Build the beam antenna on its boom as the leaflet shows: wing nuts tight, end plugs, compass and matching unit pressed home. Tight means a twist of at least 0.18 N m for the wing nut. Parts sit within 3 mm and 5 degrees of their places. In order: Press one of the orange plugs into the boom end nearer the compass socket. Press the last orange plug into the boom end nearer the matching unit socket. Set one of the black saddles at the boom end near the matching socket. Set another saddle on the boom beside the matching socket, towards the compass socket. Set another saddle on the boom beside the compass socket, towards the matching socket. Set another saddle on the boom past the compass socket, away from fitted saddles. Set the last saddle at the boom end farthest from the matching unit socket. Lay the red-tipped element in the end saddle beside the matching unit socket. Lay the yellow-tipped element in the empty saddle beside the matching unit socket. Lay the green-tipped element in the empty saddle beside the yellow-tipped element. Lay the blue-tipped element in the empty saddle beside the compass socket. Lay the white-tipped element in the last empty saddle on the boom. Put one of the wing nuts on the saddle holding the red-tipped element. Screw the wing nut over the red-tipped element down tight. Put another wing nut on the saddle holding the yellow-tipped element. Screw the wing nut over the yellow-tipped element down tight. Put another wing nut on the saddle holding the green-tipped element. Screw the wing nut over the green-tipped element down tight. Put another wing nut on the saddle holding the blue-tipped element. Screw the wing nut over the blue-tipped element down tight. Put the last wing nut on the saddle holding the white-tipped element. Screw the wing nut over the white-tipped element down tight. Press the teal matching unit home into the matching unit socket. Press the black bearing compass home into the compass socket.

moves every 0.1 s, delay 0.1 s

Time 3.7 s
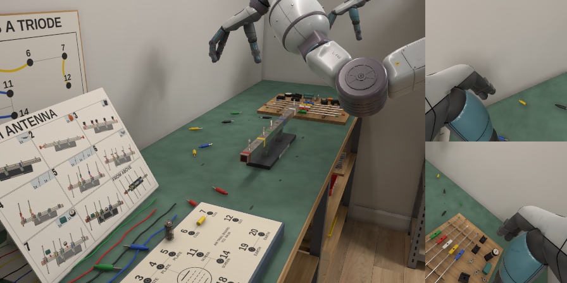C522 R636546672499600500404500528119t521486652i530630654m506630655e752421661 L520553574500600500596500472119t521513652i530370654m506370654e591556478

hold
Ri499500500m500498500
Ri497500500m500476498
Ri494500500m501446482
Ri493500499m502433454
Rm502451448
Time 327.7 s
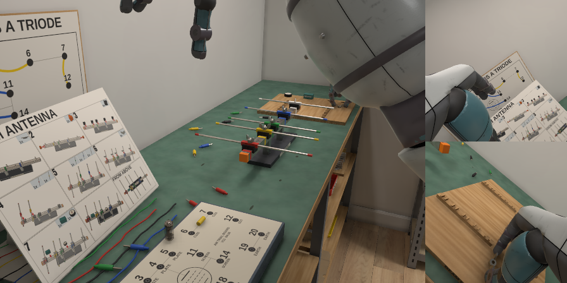C522 R640618661496600501402496521017t522531653i523582655m509555593e750499613 L484513400466591525573542446119t521514652i530370654m506370654e583557328

R500500500t501512497
R500496500t501511498m500500496
R500491499m500500496
R498483498i501489497m500500496
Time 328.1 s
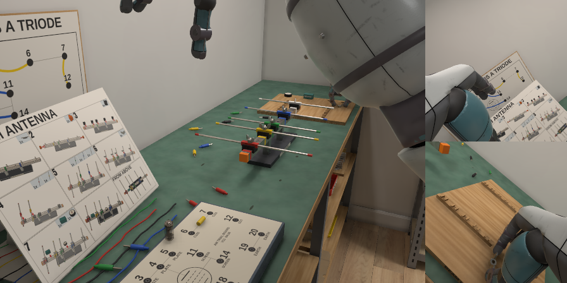C522 R640617662496600501402496521015t522532653i524582655m509554588e750499613 L483513400466591525573542446119t521514652i530370654m506370654e583557328

R495478494500499500500m500500496
R485477486500496500500
R476481476500494500500m500500496
R467483467500492500500
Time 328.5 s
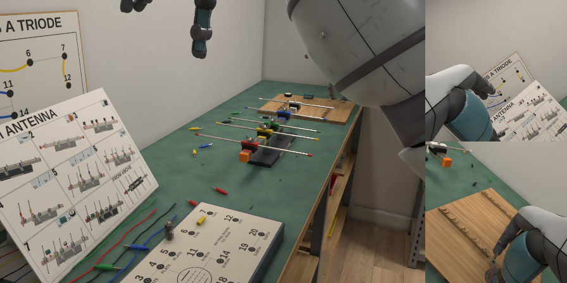C522 R636608657496600501402496517015t522532653i523581654m509554583e752496612 L484513400466591525573542446119t521514652i530370654m506370654e583557328

R462485463499491500500m500501497
R460486461499491500500
R460485461500491500500
R460485461500490500500
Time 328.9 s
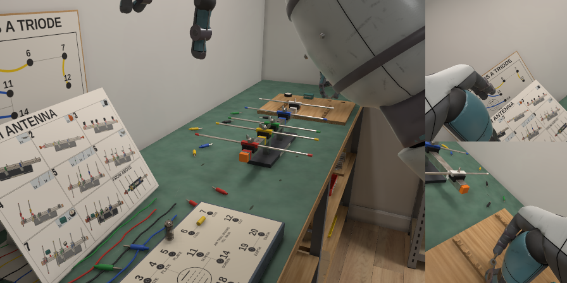C522 R621602642496600500400496505016t522532653i523581654m509555580e748499614 L483513400466591525573542446119t521514652i530370654m506370654e583557328

R460485461499490500500
R461486461499490500500
R461485462500491501500
R460485461500491501500
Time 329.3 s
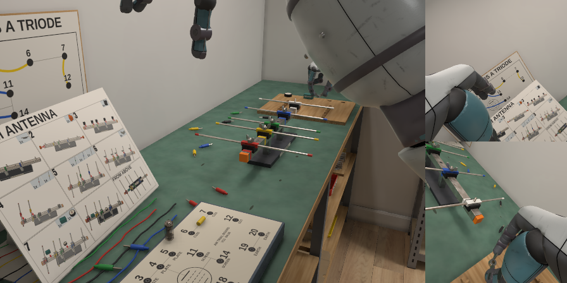C522 R604596626496600499400496491016t522532653i523581654m509555580e741507617 L483513400466591525573542446119t521514652i530370654m506370654e583557328

R460485461499490500500e469521508
R460485461499490500500
R461485462500491500500
R466491465500492500500
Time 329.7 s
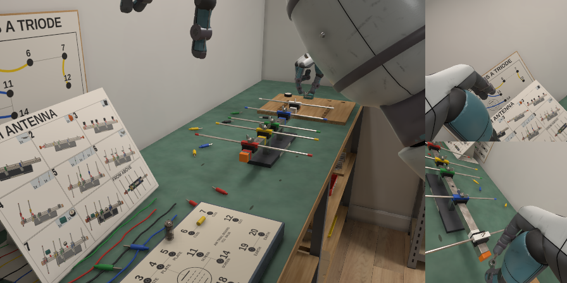C522 R587589610496600498403496477016t522532653i523581654m509555580e728516620 L484513400466591525573542446119t521514652i530370654m506370654e583557328

R472495472500493500500
R482500483
R491503492499498501500
R498503497
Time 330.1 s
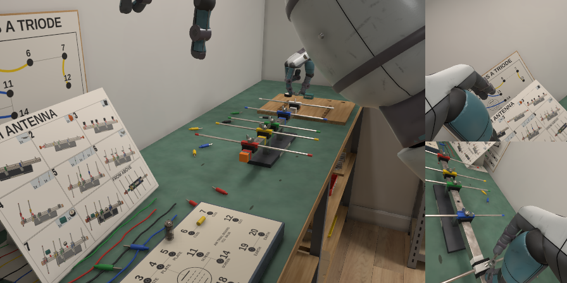C522 R577588599497600498405496470016t522532653i523581654m509555580e716524621 L483513400466591525573542446119t521514652i530370654m506370654e583557328

hold
R501500500500500500500
hold
hold
R499501500501502500500
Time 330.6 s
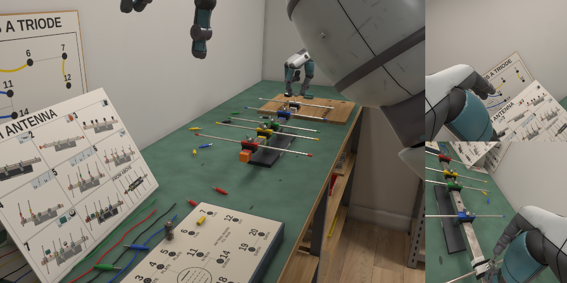C522 R577589599496600497405495469016t522532653i523581654m509555580e716524621 L484513400466591525573542446119t521514652i530370654m506370654e583557328

R499502500501503499500
R500503500
R500504500
R500505500
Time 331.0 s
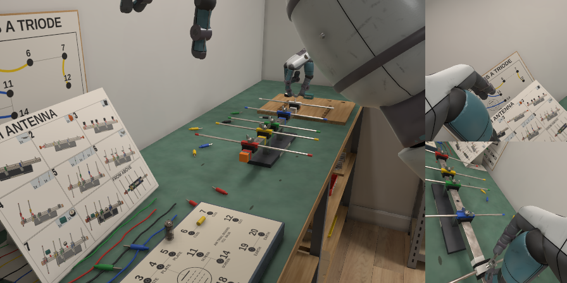C522 R577589599497600498404497471016t522532653i523581654m509555580e715525621 L483513400466591525573542446119t521514652i530370654m506370654e583557328

R500505500
R500505500
R500500500
hold
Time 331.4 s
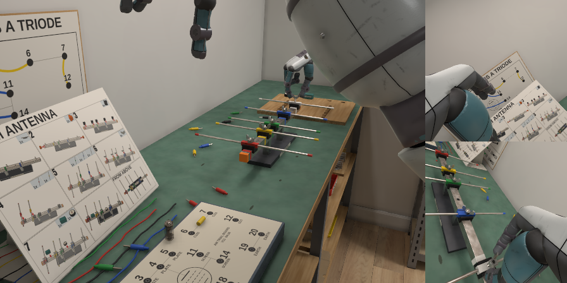C522 R577591599497600498404496471016t522532653i523581654m509555580e715525621 L484513400466591525573542446119t521514652i530370654m506370654e583557328

hold
hold
hold
hold
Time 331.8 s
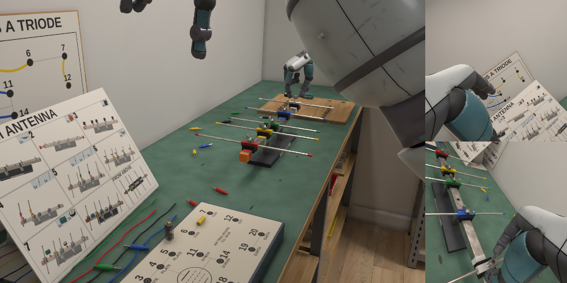C522 R577591599497600498404497471016t522532653i523582654m509555580e715525621 L483513400466591525573542446119t521514652i530370654m506370654e583557328

hold
hold
R499501500
R499501499
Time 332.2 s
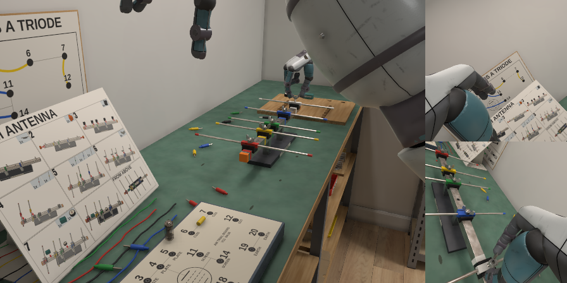C522 R577591599497600498404497471016t522532653i523581654m509555580e715525621 L483513400466591525573542446119t521514652i530370654m506370654e583557328

R500502499
R501501499
R501501499
R501501500
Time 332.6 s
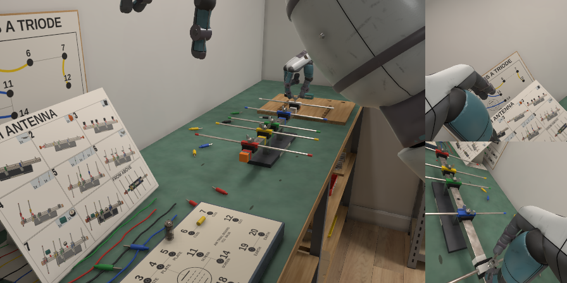C522 R577591599497600498404497471016t522532653i523581654m509555580e715525621 L483513400466591525573542446119t521514652i530370654m506370654e583557328

R501502501
hold
R500501501
R499501501
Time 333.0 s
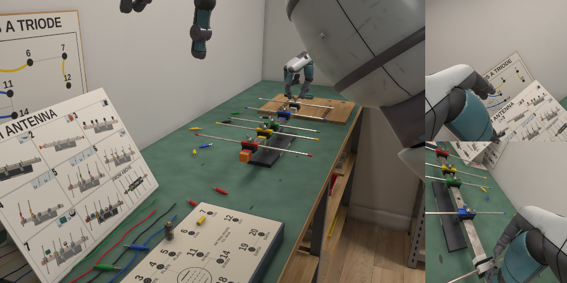C522 R577592599497600498404497471016t522532653i523582654m509555580e715525621 L483513400466591525573542446119t521514652i530370654m506370654e583557328

R499502500
hold
R500501499
hold
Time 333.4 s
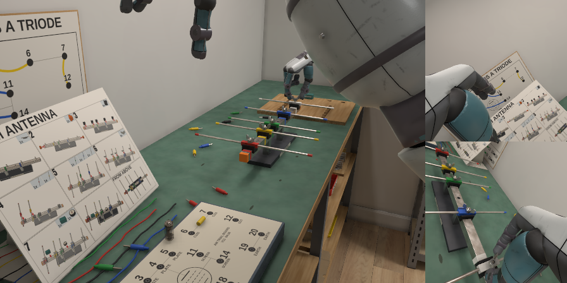C522 R577592599497600498404497471016t522532653i523582654m509555580e715526621 L483513400466591525573542446119t521514652i530370654m506370654e583557328

R501500500
hold
hold
Ri502490498m500501499
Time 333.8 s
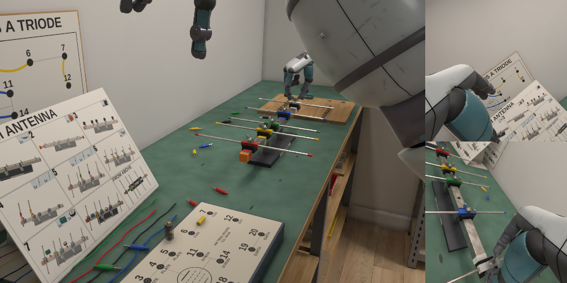C522 R577592599497600498404497471016t522532653i523582654m509555580e715526621 L483513400466591525573542446119t521514652i530370654m506370654e583557328

Rt501505499i501495499m500500499
Rt500499500i499500500m500499500
Ri499500500m500499501
Rt500499500i500501500
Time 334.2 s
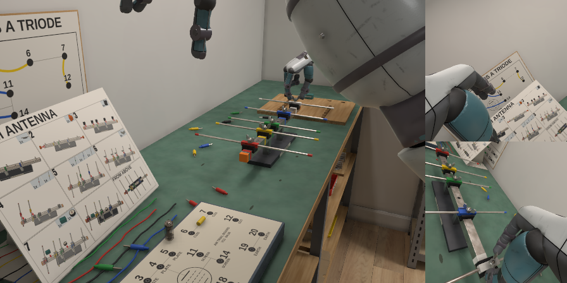C522 R577592599497600498404497471017t522531653i523583655m509555579e715526621 L483513400466591525573542446119t521514652i530370654m506370654e583557328

Rt500499500
Rt500498500i500501500
Rt500496500i499504500
Ri499504499
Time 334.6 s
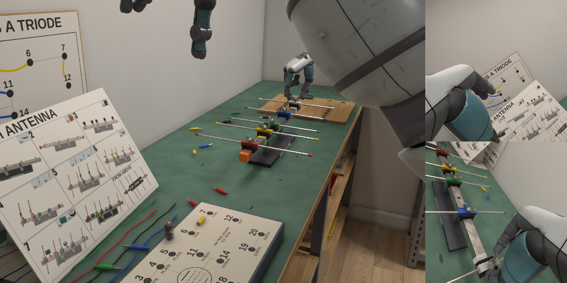C522 R577592599497600498404497471019t521530653i523584655m509555580e715526621 L483513400466591525573542446119t521514652i530370654m506370654e583557328

Rm500500501
Ri500501500m500499506
R506500496500500499500i500501501m500500507
R515500492501500498500m500500508
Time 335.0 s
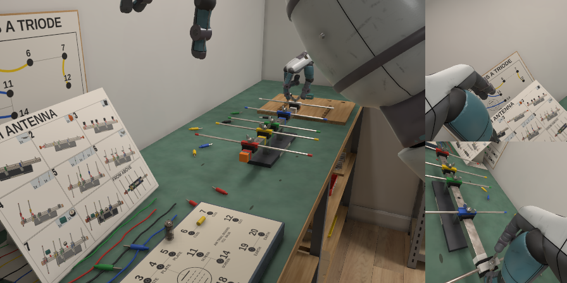C522 R577592599497600498404497471024t521527653i522588654m509554582e715526621 L483513400466591525573542446119t521514652i530370654m506370654e583557328

R513500498501500498500m500500507
R501500511
R497500521500500499500
R504501525
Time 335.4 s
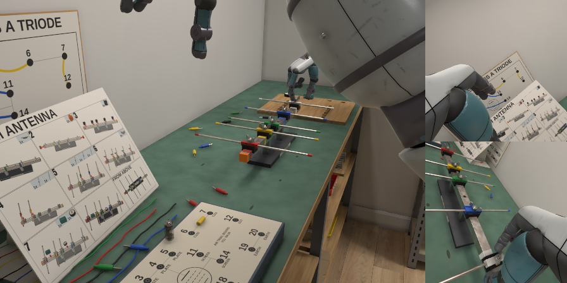C522 R581592599499600499404499471024t521527653i523589655m509554591e718524621 L484513400466591525573542446119t521514652i530370654m506370654e583557328

R516501518
R525501505i499498499
R523500490
R514500479i500496499
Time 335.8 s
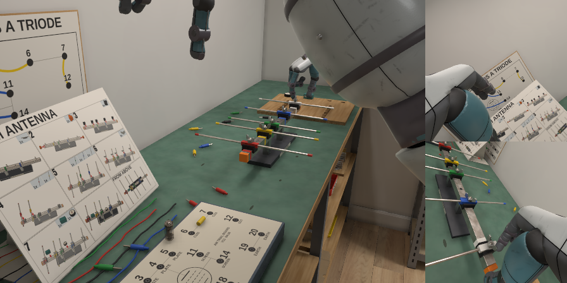C522 R587593605499600500404499471026t521527653i522592655m509554592e724520621 L483513401466591525573542446119t521514652i530370654m506370654e583557328

R499500476
R485501479i500498500
R476501490
R475501505i499502500
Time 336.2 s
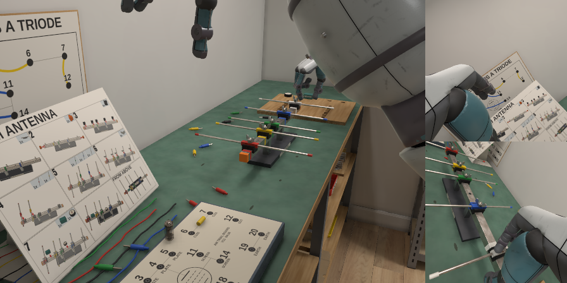C522 R587592597499600500404499472023t521527653i523586654m509554592e723522621 L484513400466591525573542446119t521514652i530370654m506370654e583557328

R483500517i499504500
R496500525i499505501
R510500523i499504501e510490500
R521500514
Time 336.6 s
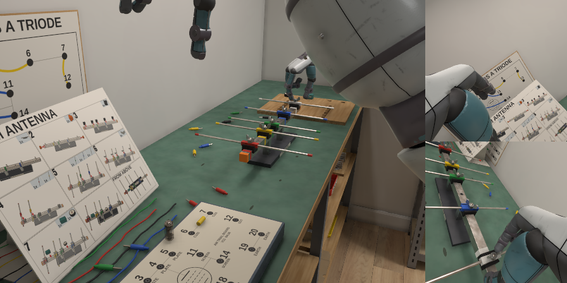C522 R580593602500600499404500471024t521527653i522589654m509554592e717525621 L483513400466591525573542446119t521514652i530370654m506370654e583557328

R524500500
R521501486
R509501477i500496499
R495501474i500496499
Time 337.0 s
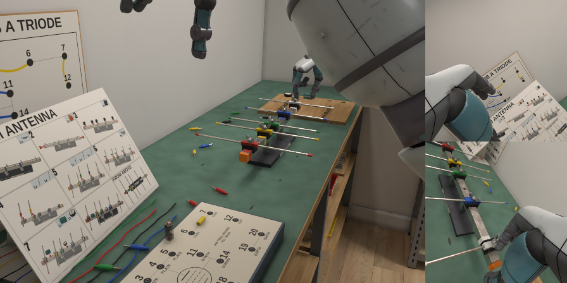C522 R588593604499600500404499472026t521527653i521593655m509554592e725520620 L484513401466591525573542446119t521514652i530370654m506370654e584557328

R482501482
R474501494
R477501510i499502501
R486500521i499503501
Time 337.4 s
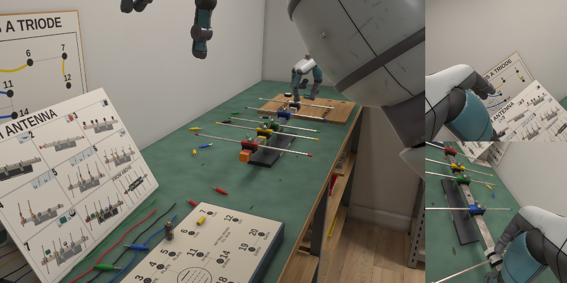C522 R583593597500600499404499472023t521527653i523586654m509554592e720524621 L484513400466591525573542446119t521514652i530370654m506370654e584557328

R501500524i499503501
R515500520
R523500509
R525500495
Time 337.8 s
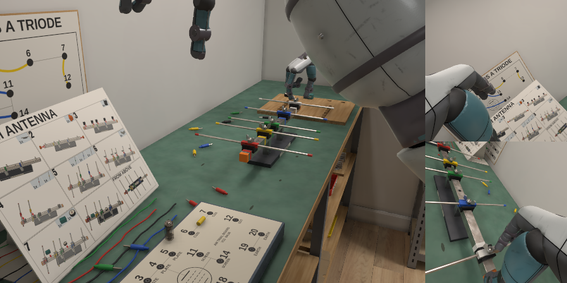C522 R582593605500600499404500471026t521527653i522592655m509554592e719524621 L483513400466591525573542446119t521514652i530370654m506370654e584557328

R516500483i500497499
R504500475i500496499
R490501477i500497499e489505502
R479501485i500499500
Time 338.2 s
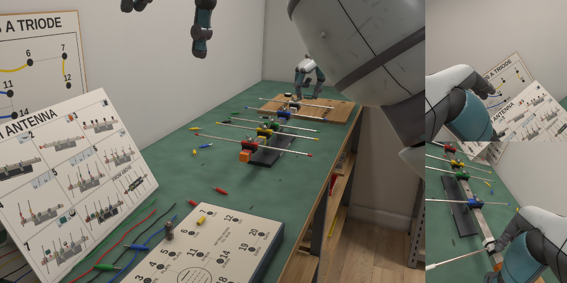C522 R589593600499600500404499472024t521527653i522589655m509554592e725520620 L484513401466591525573542446119t521514652i530370654m506370654e584557328

R475501500
R479501514i499503500
R491500522i499504500
R505500524i499504500
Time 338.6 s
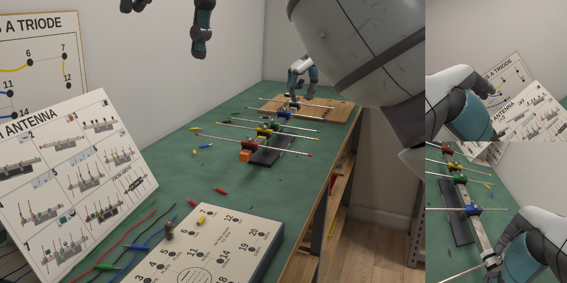C522 R580593599500600499404500471023t521527653i523586654m509554592e717525621 L483513400466591525573542446119t521514652i530370654m506370654e583557328

R518500517i499502500
R525500505
R522500490i500498500
R513501478i500496500
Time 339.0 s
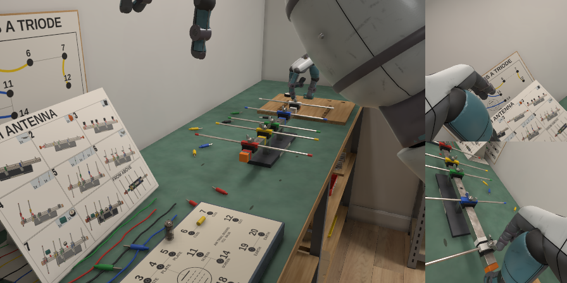C522 R585593605500600500404499471026t521527653i521593655m509554592e722522621 L483513401466591525573542446119t521514652i530370654m506370654e583557328

R499501477500495500500i500495500
R484501482500487500500i500496500
R475501495500482499500
R472501509500480499500
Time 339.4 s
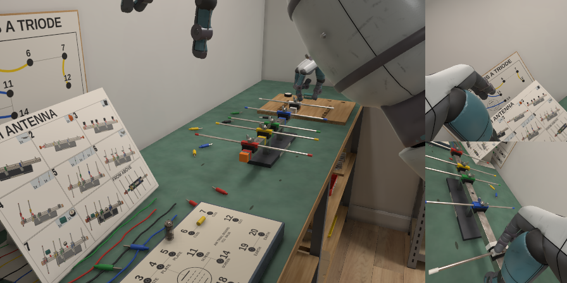C522 R587593598499600500406499465023t521527653i522586654m509554592e722522621 L484513400466591525573542446119t521514652i530370654m506370654e583557328

R478500514500485500500i499503501
R488500509500492500500i499504501
R497499504500498500500i499503500
hold
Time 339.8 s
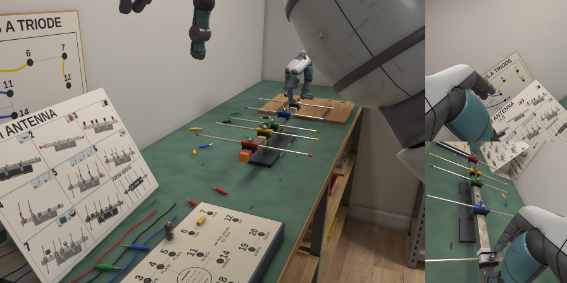C522 R578594601500600500416499446024t521527653i522589655m509554592e711529621 L483513400466591525573542446119t521514652i530370654m506370654e583557328

Ri500499500m500500501
R498501497t500504500e498497501
R496501492t500507500i500498500
R495500492t500510500
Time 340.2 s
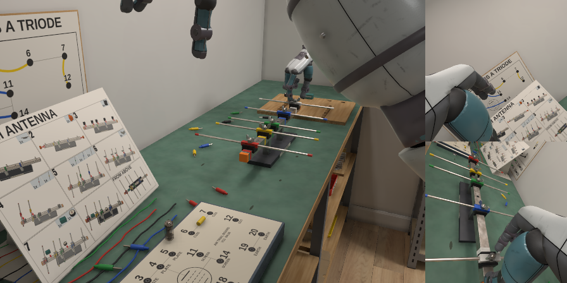C522 R578593601499600500416499446024t522527653i522590655m509554592e711528621 L484513400466591525573542446119t521514652i530370654m506370654e583557328

Rt500504500i501497499
R500500499t501506499i502487498m500500499
Rt499499500i500497500m499500500
Rt500502500i500497500
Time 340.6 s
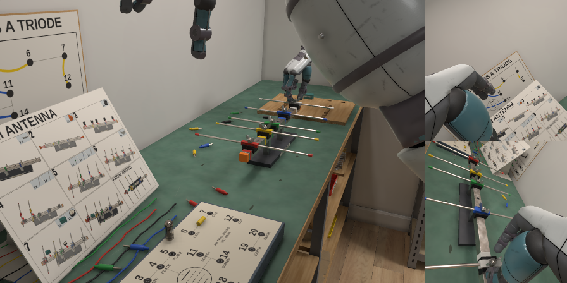C522 R577593599499600500416499446014t522536653i523585654m509554592e710528621 L483513400466591525573542446119t521514652i530370654m506370654e583557328

Ri500498501
R499500500500504500500t500503500
R500500500500511500500t500503500i501496500
R501500500500520500500i500496499
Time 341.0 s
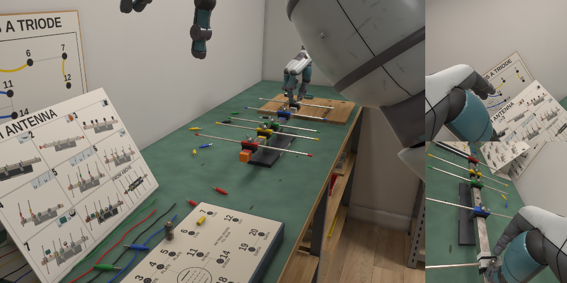C522 R577594599499600500415499448009t522537653i523580655m508554592e710528621 L483513400466591525573542446119t521514652i530370654m506370654e583557328

R501500500500528500500t501515496i502484495m501500498
R500499499500532500500t499500500i500501500m500500501
R500499500500534501500t501508498i501493498m500500499
R500500500500535501500t503515495i502485495m500500497
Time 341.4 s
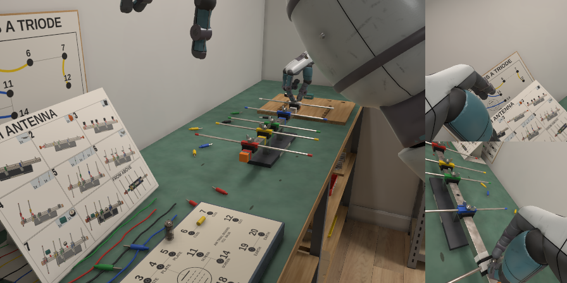C522 R577594599501600499402500481000t520544652i524574653m509554592e714526621 L484513400466591525573542446119t521514652i530370654m506370654e583557328

R500500500501537500500t504523492i503478492
R500499500501538500500t504519493i503481493m500500496
R500500499501537500500t505512496i503485495m500500496
R501502501501535500500t505502500i501495498m500500496
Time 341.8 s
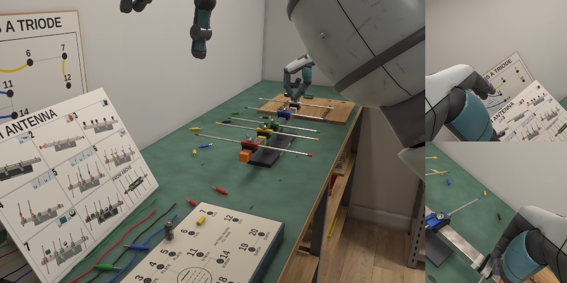C522 R577593598500600498405501531000t518554649i525567652m509554588e714529621 L483513400466591525573542446119t521514652i530370654m506370654e583557328

R501502501501533500500t504495502i499502501m500500496
R502502500501530500500t505492503i498507502m500500496
R502502501501526499500t505490504i498508503m500500496
R502502501501523499500i498509503m500501498
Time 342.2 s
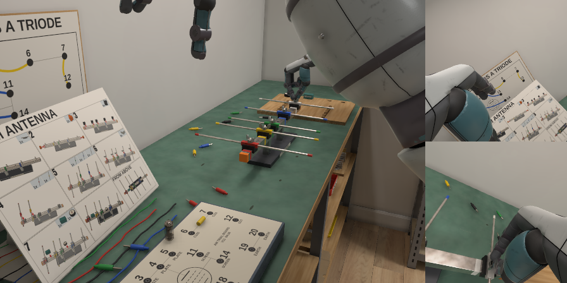C522 R577593598499600499432500573000t516554649i526566652m509554583e705538619 L483513400466591525573542446119t521514652i530370654m506370654e583557328

R502502501501521499500t506489504i498508503m500501502
R502502500501518499500m500500504
R502502500500516498500t506489504m500500505
R502503500500513498500i498509503m500500504
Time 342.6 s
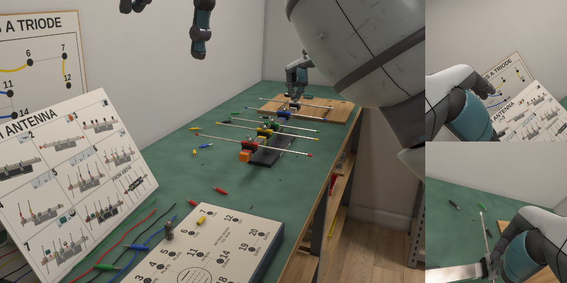C522 R577593598499600499452500588000t515553649i526565652m509555583e699542618 L483513400466591525573542446119t521514652i530370654m506370654e583557328

Rt507489504m500500504
R503503500t507489504
Rm500500502
hold
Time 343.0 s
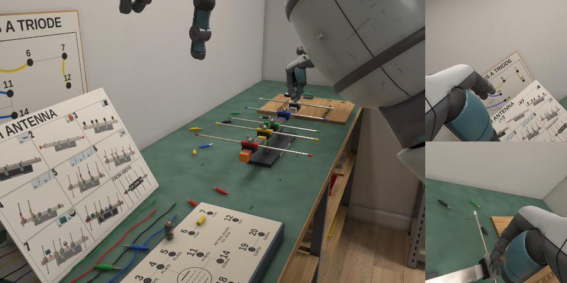C522 R576593598499600499462501592000t514553649i526565652m508554589e696545617 L483513400466591525573542446119t521514652i530370654m506370654e583557328

R503503500500503499500m500500501
R503503500500508499500m500500501
R503503500500512499500i497510503
R503503500500514499500m500500501
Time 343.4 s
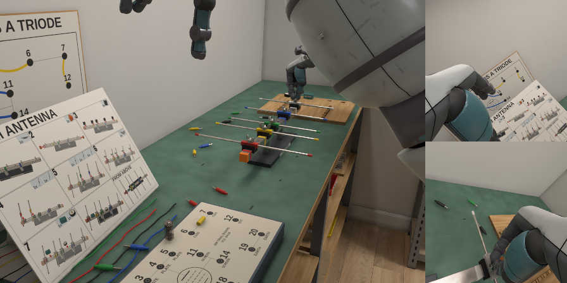C522 R576593598499600499467501595000t514553649i526565652m508555590e694546616 L483513400466591525573542446119t521514652i530370654m506370654e583557328

R503503499500514499500e486506496
hold
hold
Rt509489504
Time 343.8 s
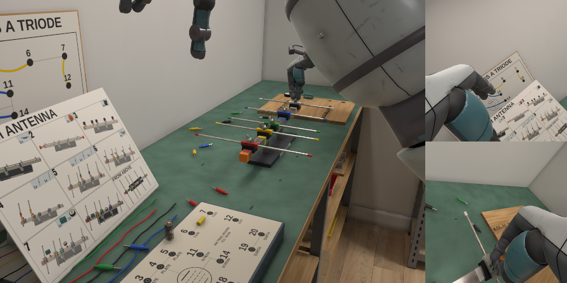C522 R576593598499600499481501598000t513553649i526565652m508554591e690548615 L483513400466591525573542446119t521514652i530370654m506370654e583557328

hold
R501500500500500500500
hold
R501500500
hold
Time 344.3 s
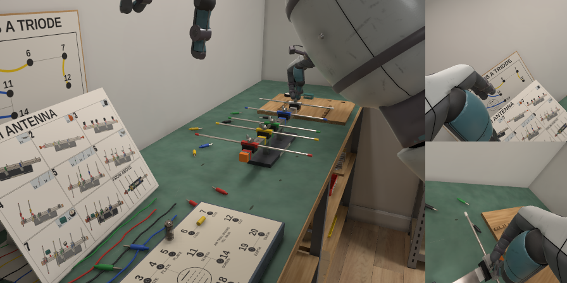C522 R576593598498600499480501598000t513552649i526565652m508554591e690548615 L483513401466591525573542446119t521514652i530370654m506370654e583557328

R500500500500500500500
hold
hold
hold
R502502499500499499500
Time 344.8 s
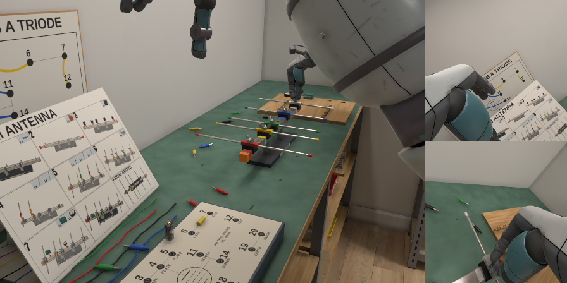C522 R576593598498600499479501598000t513551649i526564652m508554591e690548615 L484513400466591525573542446119t521514652i530370654m506370654e583557328

R503503499500497498500t509488504i498513503m500500501
R504503499500492498500t508483504i497517503m500500502
R503502499500487499500t508479504i497521503
R503499499500485500500t507477504i496522503
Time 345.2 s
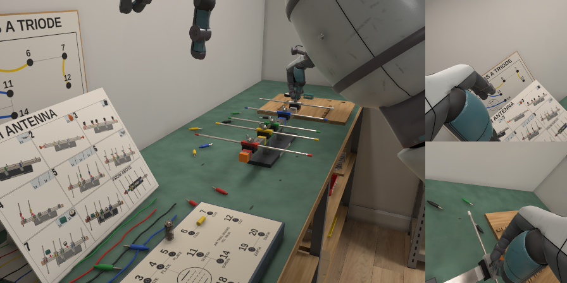C522 R576593598500600499471501596000t514552649i526565651m508554592e692546616 L483513400466591525573542446119t521514652i530370654m506370654e584557328

R503494499500487500500t508474504i496521502m500500501
R503488503500493500500t508480502i499506500
R503484511500499500500t502495501i500500501
R509491524500505500500t499503500i500497500
